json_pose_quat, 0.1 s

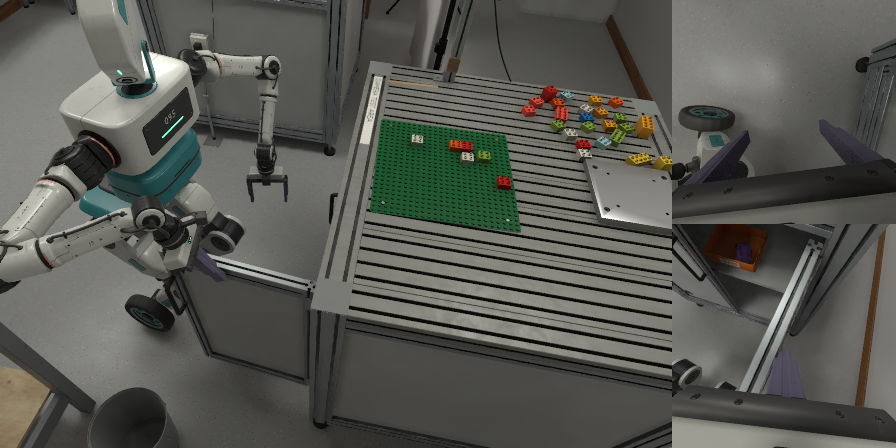R 434 -294 845, 40 14 -91, 34 -94 1, 0. L 235 331 418, 0 1 -100, 92 40 0, 128. Base. Camera 869 -761 1790, -18 60 -77, 94 35 5
{"right": {"position": [0.434, -0.294, 0.845], "rotation": [0.035, -0.961, -0.171, -0.215], "gripper": 0.000}, "left": {"position": [0.235, 0.331, 0.418], "rotation": [0.003, -0.549, -0.836, -0.002], "gripper": 0.128}, "base": [0.000, 0.000, 0.000]}

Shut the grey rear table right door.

{"right": {"position": [0.433, -0.246, 0.845], "rotation": [0.046, -0.953, -0.221, -0.203]}}
